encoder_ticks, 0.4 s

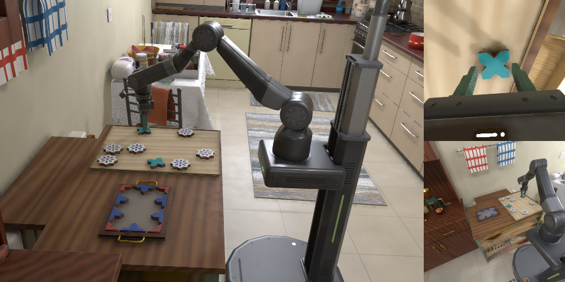R joints 16 63 55 0 62 -32, 675 -243 47, 0 0 -100, 27 -96 0, 60. Torso joints 481. Base. Camera 425 1395 787, -3 -90 -44, -100 1 5
2229,2762,2671,2048,2756,1686,60,481,0,0,2048

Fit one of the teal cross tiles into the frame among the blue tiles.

2229,2778,2671,2048,2741,1686,60,481,0,0,2048
